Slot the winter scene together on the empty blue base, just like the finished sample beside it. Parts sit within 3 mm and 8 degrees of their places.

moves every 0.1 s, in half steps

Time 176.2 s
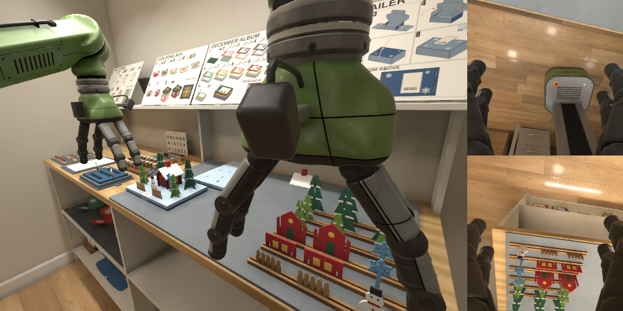C516 R515533289500600500412500548126t518426647i518574647m482574647r482426647e474487226 L427533373500600500588500452126t518574647i518426647m482426647r482574647e396485303

R499498499 L499498499t500499500i500501500m500501500r500499500
R510496493500504500500t500506500i500494500m500494500r500506500 L499498499500514500500t500494500i500506500m500506500r500494500
R524492484500508500500t500512500i500489500m500489500r500511500 L500498497500538500500t500488500i500512500m500512500r500488500
R535490479500510500500t500511500i500489500m500489500r500511500 L500498497500564500500t500489500i500511500m500511500r500489500
R538490479500512500500t500509499i500491499m500491499r500509499 L500498497500586500500t500491500i500511500m500511500r500489500
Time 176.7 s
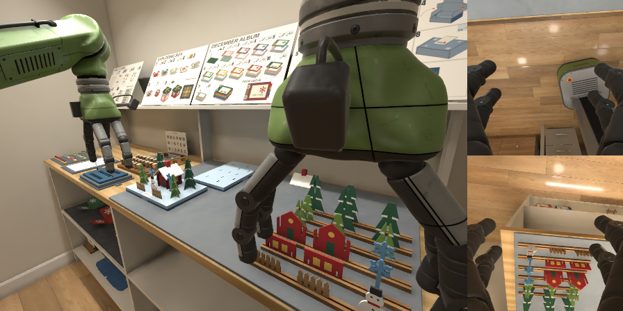C516 R520531286500600500415500553107t518438647i518562647m482562647r482438647e475486226 L427533373500600500567500425107t518561647i518439647m482439647r482561647e397486304

R540490477500512500500t500500501i500494501m500494501r500506501 L500498497500600500500t500494500i500511500m500511500r500489500
R540488477501512499500t500513503i500475502m500475502r500525502 L499498499500606500500t500495500i500510500m500510500r500490500
R540488477501512499500t500498500i500499500m500499500r500501500 L497500497500608500500t500495500i500504500m500504500r500496500
R538490479500512500500t500499498 L497498497500608500500t500496500i500499500m500499500r500501500
R537490480499512499500t500497498i500511498m500511498r500489498 L499498499500608500500t500494501i500515500m500515500r500485500
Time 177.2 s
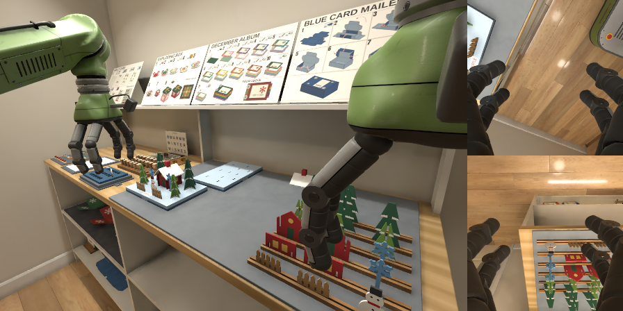C516 R531529281500600500422499562098t518441647i518555647m482555647r482445647e480485226 L427533373500600500474500403089t518553647i518448647m482448647r482552647e397489304

R534490480499512499500 L499498499500608500500t500501500i500502500m500502500r500498500
R525492486500508500500 L500500497500608500500t500499500i500501500m500501500r500499500
R511496491500504500500 L500498497500608500500t500499499i500494499m500494499r500506499
L499498499500604500500
L497498497500598500500
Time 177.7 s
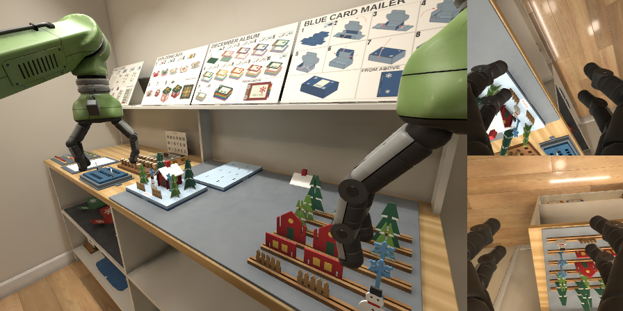C516 R536528279500600500425500566099t518442647i518558647m482558647r482442647e482484226 L427533373500600500409500459084t518551647i518450647m482450647r482550647e397491304

L504500499507576499500i500499500m500499500r500501500
L516500499520546491500
L523502497527526487500
L524502496530518487500
L524504499531518489500
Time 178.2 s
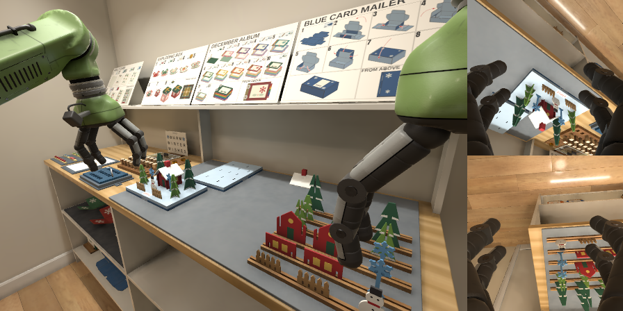C516 R536528279500600500425500566099t518442647i518558647m482558647r482442647e482484226 L432533373509598517400508503085t518550647i518449646m482449646r482551646e395500298

L524504499533518490500
L524504499534518489500
L524504499534518489500
L523504500534518491500
L524504499534516494500
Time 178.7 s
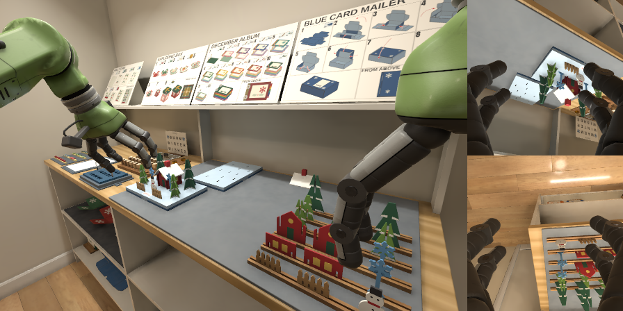C516 R536528279500600500425500566099t518442647i518558647m482558647r482442647e482484226 L440535374523587545404513525085t518550647i518449646m482449646r482551646e391509285

L518502499527512496500
L507500499
hold
hold
hold
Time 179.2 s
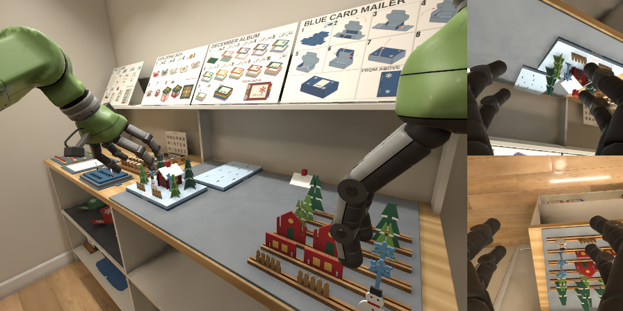C516 R536528279500600500425500566099t518442647i518558647m482558647r482442647e482484226 L442535375526582551405511530085t518550647i518449646m482449646r482551646e390512280

hold
R497496497 L497498497
hold
R497498497
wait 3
B502501499
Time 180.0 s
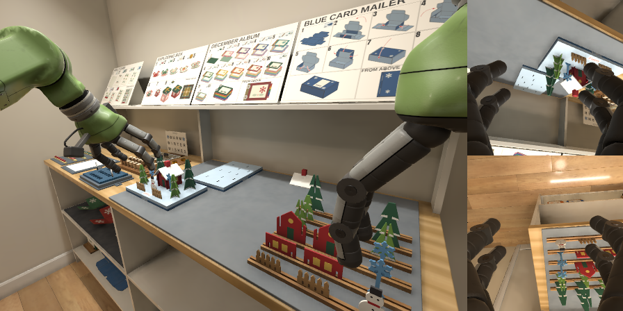C516 R536528279500600500425500566099t518442647i518558647m482558647r482442647e482484226 L442535375526582551405512530085t518550647i518449646m482449646r482551646e390512280

B507505498
B515510496
B523514494
B530518492
B536523490
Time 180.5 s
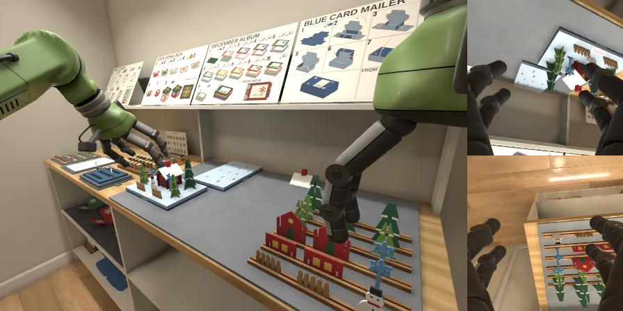C516 R536527284500600500426500567099t518442647i518558647m482558647r482442647e482484236 L443534382527582551406511531085t518550647i518449646m482449646r482551646e390512292

B541527488
B546529487
L497498497 B550531486
B554533485
B556535484
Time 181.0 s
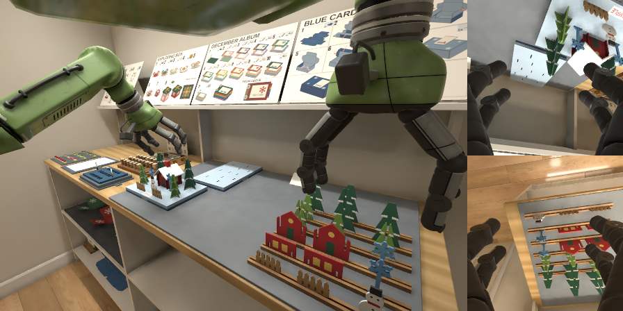C516 R538528310500600500429500571099t518442647i518558647m482558647r482442647e481484262 L451535412529582549407512536085t518550647i518449646m482449646r482551646e393512322

B556535484
B556535484
B555534484
B552533485
B549531486
